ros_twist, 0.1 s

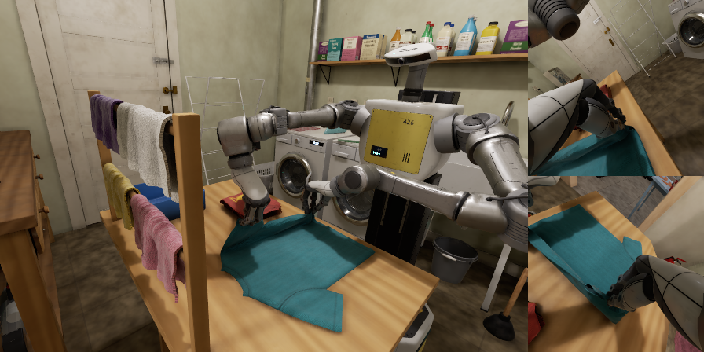R 748 -86 906, 2 -29 -96, -8 95 -29, 0, tips 17 43 136, 26 54 136, 9 55 137, -11 51 132. L 479 -80 852, 0 -27 -96, -1 96 -27, 0, tips 17 -43 134, 26 -54 136, 3 -52 136, -11 -50 131. Base. Camera 1122 397 1252, -62 -71 -34, -76 65 4

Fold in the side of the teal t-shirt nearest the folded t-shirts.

right_twist: {linear: {x: 0.002, y: 0.129, z: -0.030}, angular: {x: -0.39, y: -0.04, z: 0.18}}
right_gripper: {position: 0.000}
right_thumb: {thumb_x: 0.000, thumb_y: 0.000, thumb_z: 0.000}
right_index: {index_x: 0.000, index_y: 0.000, index_z: 0.000}
right_middle: {middle_x: 0.000, middle_y: 0.000, middle_z: 0.000}
right_ring: {ring_x: 0.000, ring_y: 0.000, ring_z: 0.000}
left_twist: {linear: {x: 0.000, y: 0.038, z: -0.010}, angular: {x: -0.32, y: -0.05, z: 0.00}}
left_gripper: {position: 0.000}
left_thumb: {thumb_x: 0.000, thumb_y: 0.000, thumb_z: 0.000}
left_index: {index_x: 0.000, index_y: 0.000, index_z: 0.000}
left_middle: {middle_x: 0.000, middle_y: 0.000, middle_z: 0.000}
left_ring: {ring_x: 0.000, ring_y: 0.000, ring_z: 0.000}
cmd_vel: {linear: {x: 0.000, y: 0.000}, angular: {z: 0.00}}
